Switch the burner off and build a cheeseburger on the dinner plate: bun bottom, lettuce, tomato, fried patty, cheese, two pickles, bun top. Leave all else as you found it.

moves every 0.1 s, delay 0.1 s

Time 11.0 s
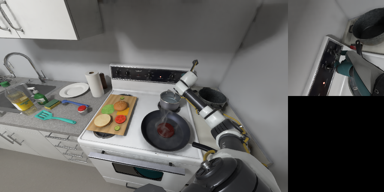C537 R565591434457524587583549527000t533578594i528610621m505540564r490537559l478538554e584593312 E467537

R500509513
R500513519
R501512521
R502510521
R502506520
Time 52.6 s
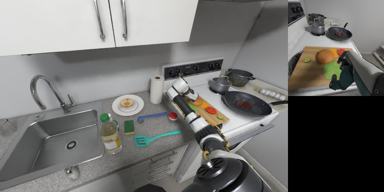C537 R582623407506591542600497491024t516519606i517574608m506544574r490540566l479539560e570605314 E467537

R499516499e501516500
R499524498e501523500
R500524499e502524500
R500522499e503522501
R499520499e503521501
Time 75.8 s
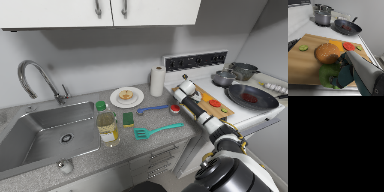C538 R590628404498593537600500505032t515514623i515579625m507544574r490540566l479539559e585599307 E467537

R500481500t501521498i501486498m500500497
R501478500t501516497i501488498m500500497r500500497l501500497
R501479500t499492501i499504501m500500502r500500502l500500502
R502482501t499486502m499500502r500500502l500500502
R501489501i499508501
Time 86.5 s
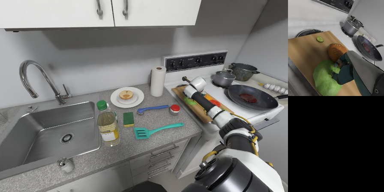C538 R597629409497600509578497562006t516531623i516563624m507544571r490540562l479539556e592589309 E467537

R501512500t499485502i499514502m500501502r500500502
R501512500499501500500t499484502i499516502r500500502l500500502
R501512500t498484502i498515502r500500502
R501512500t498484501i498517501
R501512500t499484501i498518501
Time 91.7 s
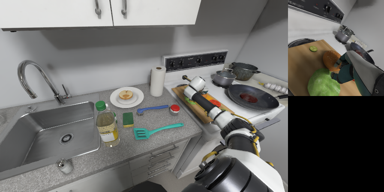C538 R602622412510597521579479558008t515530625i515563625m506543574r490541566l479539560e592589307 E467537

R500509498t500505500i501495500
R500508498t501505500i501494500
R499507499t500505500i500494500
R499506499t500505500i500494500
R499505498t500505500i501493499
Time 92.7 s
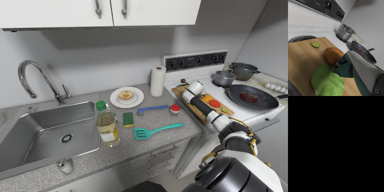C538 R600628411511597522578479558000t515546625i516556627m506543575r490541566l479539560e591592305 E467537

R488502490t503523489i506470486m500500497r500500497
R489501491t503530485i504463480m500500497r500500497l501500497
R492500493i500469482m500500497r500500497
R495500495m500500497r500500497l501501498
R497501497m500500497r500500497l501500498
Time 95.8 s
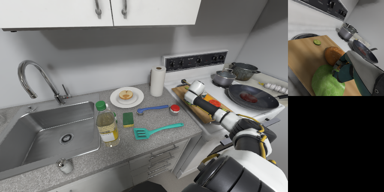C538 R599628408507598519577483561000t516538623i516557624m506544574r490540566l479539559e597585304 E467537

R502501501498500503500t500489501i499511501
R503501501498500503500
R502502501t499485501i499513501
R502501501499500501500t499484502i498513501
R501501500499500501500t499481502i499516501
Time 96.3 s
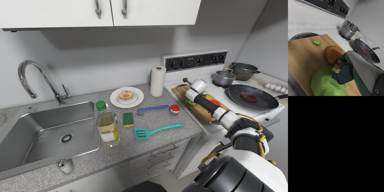C538 R601628409503599516577487562006t516532623i516563624m506544574r490540566l479539560e596585305 E467537

R502501500499500502500t499480502i499516501
R501502500t499478501i499516500
R501502500499500501500t499476501i499517500
R501502500498500501500t499476500i499516500
R501502500t499474500i499517500
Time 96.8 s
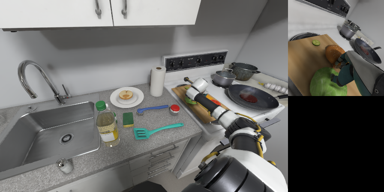C538 R602628410501599515578490562021t516523623i515575624m506544574r490540566l479539560e594586306 E467537

R501502500499500501500t499474500i499517500
R501502500
R501503500t499477499
R500503500t498478499i499516500
R500503499499500500500t498480499
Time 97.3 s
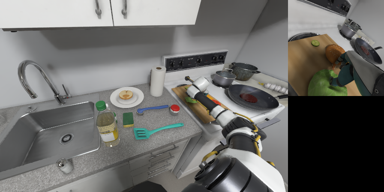C538 R603628411499599514578492562031t516514624i515578625m506544574r490540566l479539560e593587307 E467537

Ri498516499
hold
Rt498482499i498516499
hold
Rt498484498i499516499
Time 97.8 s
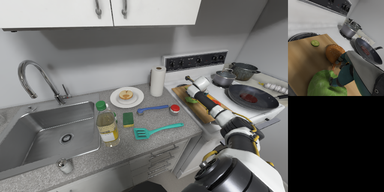C538 R604628412499599513578493562033t516513624i515579625m506544574r490540566l479539560e592588308 E467537

hold
R499503498500500500500t498486498
Rt498488499
Rt499489499i500513499
R499503498501500498500t499491499
R498503498502500497500t499487499i500517499
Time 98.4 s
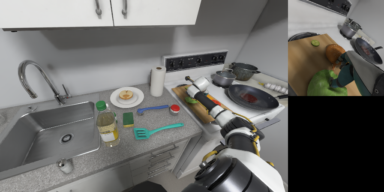C538 R604628411499599513578492562034t515513622i515582625m506544574r490540566l479539560e592588308 E467537

R500503499i500518499
R502504500t499484499i500520498
R502504501t499484499i500518497
R502504501499499500500t499483499i500521496
R502503501
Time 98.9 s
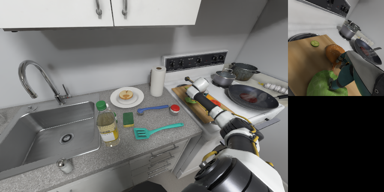C538 R604628412501599515577490562041t515509621i515587625m506544574r490540566l479539560e592588308 E467537

R502503501500499501500t500484500i500522496
R502503501500499501500t501484500i500522496
R502504501499499500500t502482499i499524495
R501504501499499500500t500483498
R500504502500498500500
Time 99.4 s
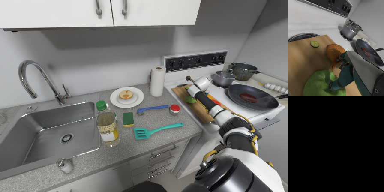C538 R605628413499599513576492564049t516505622i515595626m506544574r490540566l479539560e591588309 E467537

R501504502t498485498
R502504501500499500500t500486498
Rt502487498i500517494
R500504500t502487498i500516494
R500504500500500499500i500517495
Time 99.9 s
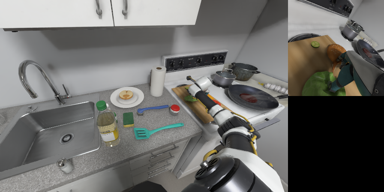C538 R606628414498599513575493566052t516501622i515594625m506544574r490540566l479539560e591588310 E467537

hold
Ri500517496
hold
hold
Ri501516495
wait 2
R500504500500500500500t501483498i501522495
R501505501499500501500t501486498i500521495
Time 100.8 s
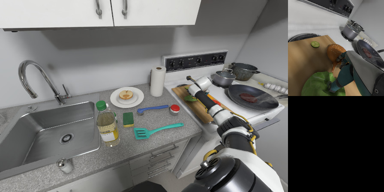C538 R606628414498599513575493566053t516501622i515594625m506544574r490540566l479539560e590589310 E467537

R501505502t500483498i500523493
R500505502499499500500t500482497i500523490
R501505501t501483497i501524489
R501505501500499500500i501524489
R501505501i501522489
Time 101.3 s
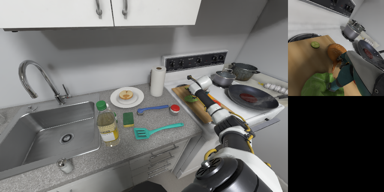C538 R607628415497599511574495567060t516496624i515601625m506544574r490540566l479539560e588589311 E467537

R501505502500499500500
R501505502t501487497i501522489
R501505502500499499500t501489497
hold
Rt501491497i501521489
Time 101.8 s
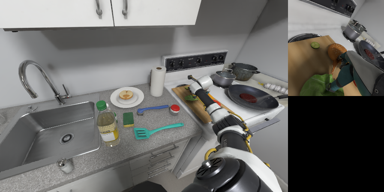C538 R608628416496599511573495569065t517493623i515603624m506544574r490540566l479539560e587589313 E467537

Rt500492498
Rt500492498
Rt500493498
Rt500493499
Rt500494499
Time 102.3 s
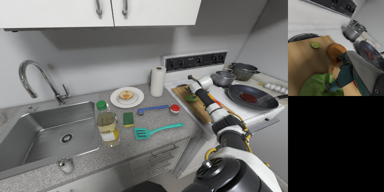C538 R608628417496599511572496569064t517495623i515605624m506544574r490540566l479539560e587589313 E467537

hold
Rt501494499i501519490
Rt501494499
hold
R500505500501500499500
Rt500492498i501518490
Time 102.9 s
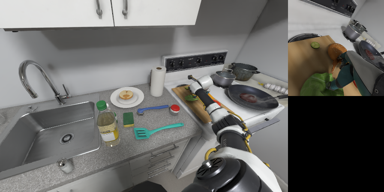C538 R608628417496599511572496569062t518497624i515605624m506544574r490540566l479539560e587589313 E467537

hold
Rt500491498i501518491
R499505500
Rt500491498
Ri500517491
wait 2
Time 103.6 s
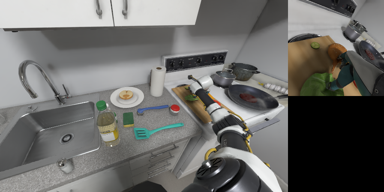C538 R608628417496599511572495569063t518496624i515605624m506544574r490540566l479539560e587589313 E467537

hold
Ri501510494
Rt500495499i500493504
Rt500497499i500488506
Rt500498499i500489505
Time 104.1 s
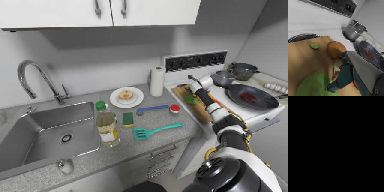C538 R608628416496599511572496569073t518492623i515617618m506544574r490540566l479539560e586589312 E467537

Rt500499499
Rt501500500
Rt500500501
Ri500499500
hold
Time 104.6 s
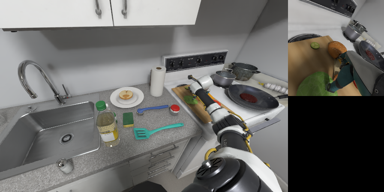C538 R608628416496599511572495569065t518493623i515605624m506544574r490540566l479539560e587589312 E467537

hold
hold
Rt499500499
hold
hold
Rt500501500
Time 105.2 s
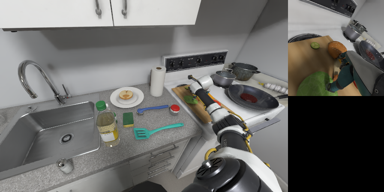C538 R608628416496599511572496569065t518494623i515604624m506544574r490540566l479539560e587589312 E467537

Rt500501501
hold
Rt499504502i500496501
R497503498
R496503497t498505502i500494501
R496503496501501498500t497504502
R496503495502501498500t498505501i500494501
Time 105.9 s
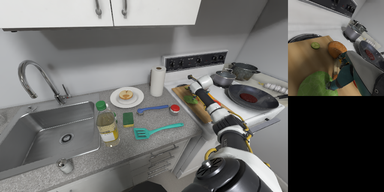C538 R607628416496599511572496569060t517496625i515599625m506544574r490540566l479539560e587589312 E467537

R496503495502501498500t498506500i500493501m500500499r500500499l500500499
R497504495501501498500t498497498i499496500m501500500r500501500l501500500
R497504495501502498500t498499499i499497500
R496504495501502498500t498501499i500498499
R496504495501502498500t498502499i500497499
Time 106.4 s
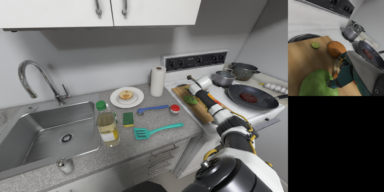C538 R606627415498599513574493567051t517502625i515592626m507544574r490540566l479539560e590588310 E467537

R496504495501502498500t498502500i500497500m499500500
R496504495501501498500t498504500i500496500
R496504495501501498500t499506500i501492500m500500499r500500499l500500499
R497505495501502498500t498502500i500497500m501500500r500499500l499500500
R497504495502502498500t498502500i500497500m501500500
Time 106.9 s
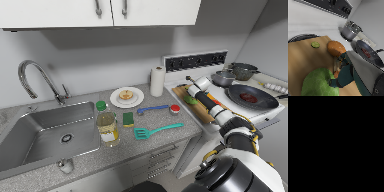C538 R605627413500599514575491565040t517509625i515585625m506544574r490541566l479539560e592588308 E467537

R497504496t499511499i500489499m500500498r500500498l500500499
R497505496501501498500t498502500i500496500m499500500r499500500l501500500
R497505496t498500500i500502500
Rt498498500r500500501l500500501
Ri500503500
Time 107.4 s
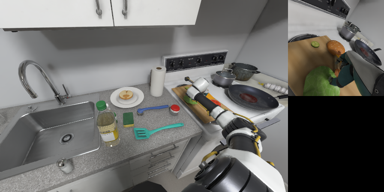C538 R604627412502599516577488563031t517514624i515579625m506543574r490540566l479539559e593587307 E467537

Rt497496500
Rt497496501
R500503498i500499500
R500500498t496496501
R499496498
R499491498
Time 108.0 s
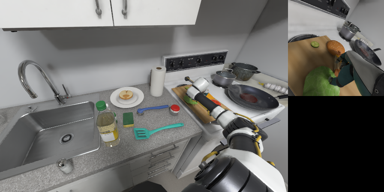C538 R604627412502599516577488563033t517514625i515581625m506543574r490540566l479539560e594587307 E467537

R499488498501502499500t499502499i500497500
R499489498502506501500t502514498i501488499m500500498r500500498l500500498
R498493498503509503500t502504499i500497500m500500501r499500500l501500500
R498494497504512504500t501507500i500493500m501500500r500501500
R498494497504513505500t500497501i499504501m500500501r500500501l500500501
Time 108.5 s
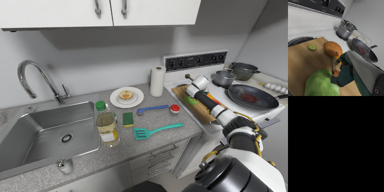C538 R603624412502598518581488557023t515520624i516573625m506543573r490540565l479539559e593586307 E467537

R498495497504513505500
R497495497504514505500
R496495496504514505500
R495495496504514505500
R496495497504513505500
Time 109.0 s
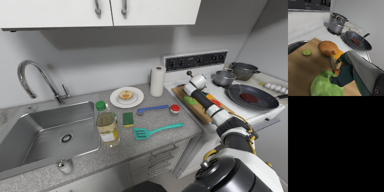C538 R602622411498597526594493533028t515517625i515577626m506543574r490540566l478539560e589589309 E467537

R493496496503512505500
R488495494502508503500
R483495493501504502500
R483497492
R486498493500501500500
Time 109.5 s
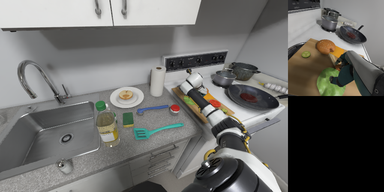C538 R597620409496595530598498518028t515517625i515577626m506543574r490540566l478539560e586592310 E467537

R492498496
hold
hold
hold
R498499497499497500500
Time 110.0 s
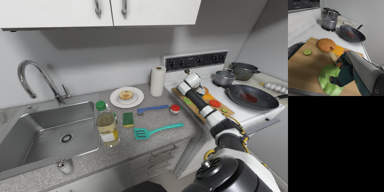C538 R594620408497595530598498517028t515517625i515577626m506543574r490540566l478539560e585593310 E467537

R496499496498494499500
R496498495497492498500
R496499495497491499500
R496499496497489499500
R496500497496488498500
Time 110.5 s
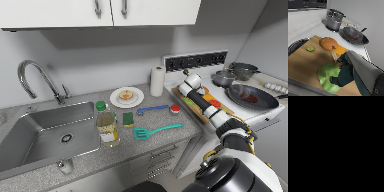C538 R592621407495597526596497529028t515517625i515577626m506543574r490540566l478539560e589591308 E467537

R497500498496488498500
R498501498496488498500
R499501498496489498500
R499501499497490499500
R499501500497491499500
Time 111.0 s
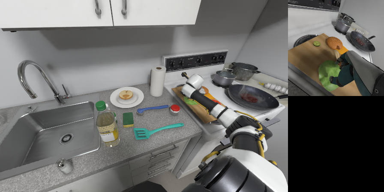C538 R591622406494598518587497548028t515517625i515577626m506543574r490540566l478539560e595584306 E467537

R499502499497493499500
R499507499498495499500
R500511499
R500513498
R499511498
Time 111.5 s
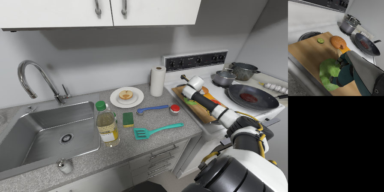C538 R591626406494599514582497556028t515517625i515577626m506543574r490540566l478539560e595584306 E467537

R499508499
R499507499
Rt501507500i500493500
R500507499t500512500i500487500
Ri500487500
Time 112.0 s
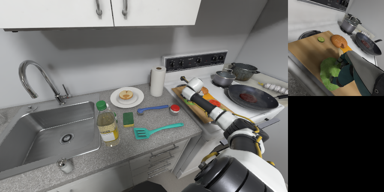C538 R592628407493599514582498557025t514518624i515574626m506543574r490540566l478539560e594587306 E467537

Rt501505499i501496499
Rt501514498i501492498m500500498r500500498l501500498
Rt502519496i502487496m500500497r500500497
Rt502521496m500500497r500500497l501500497
Rm500500497r500500497
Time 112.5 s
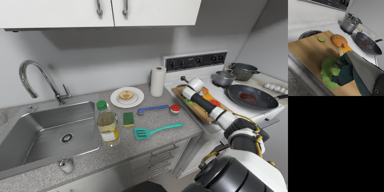C538 R592628407493599514582498557009t515525624i517556623m506543571r490540564l479539558e595587307 E467537

Rt500512497i500496499m500500497r500500497l501500498
Rt500509498m500500497r500500497l500500498
Ri500497499m500500497r500500497l500500498
Rt500508499i501497499m500500497l500500498
Rt500508498i501496499m500500497r500501497l500501498
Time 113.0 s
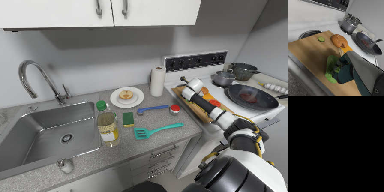C538 R592629407493599514582497557000t516535622i517552622m506544567r490540560l479539554e594587306 E467537

Rt500508498m500500497l500501498
Rt500509498i500495499l500501498
Rm500501498r500501499
Rt500510498i501495498l500501499
R500503499i501494498m500501499r499501499
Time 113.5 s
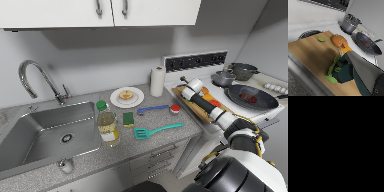C538 R592628407494599514582497557000t516536623i517551623m506544563r490541557l478541552e594587306 E467537

R500501499500501500500t500511497r499501499
R500498499500502500500i501493498r499501499
R500494499500503499500i501492497r500502499
R499489499500503499500t500511497
R497484498500503500500
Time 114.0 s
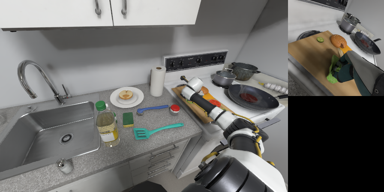C538 R591628406494599514584498555000t516537623i517552624m506545563r490542556l478542551e594587306 E467537

R496479499500504500500t501511496
R496478500500504500500t501512496i502491496
R496478501500505500500
R495479501500505500500
R494480501500504500500
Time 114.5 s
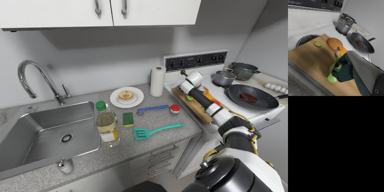C538 R590618407495599514588498548000t516538623i517552624m506545563r490543556l478542551e591588309 E467537

R494483501500503499500
R496488500500502499500
hold
hold
hold
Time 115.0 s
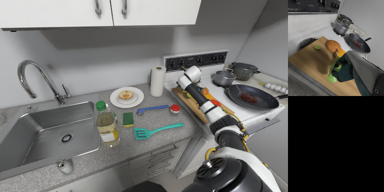C538 R588613407496599514589497545000t516538623i517552624m506545563r490543556l478542551e585591313 E467537

hold
R499498499
hold
hold
hold
